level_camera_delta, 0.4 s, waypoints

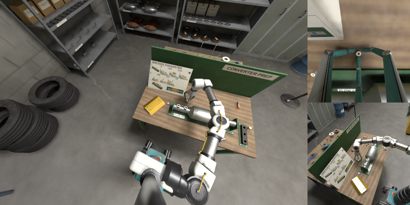R 358 977 525, 0 100 0, 67 0 -75, 27, tips 0 -20 199, 17 10 199, -17 10 200. Base. Camera 990, 0 89 46, 100 0 0

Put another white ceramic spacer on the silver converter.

R500500500499500500489t500505500i495497500m507496500 B500499500
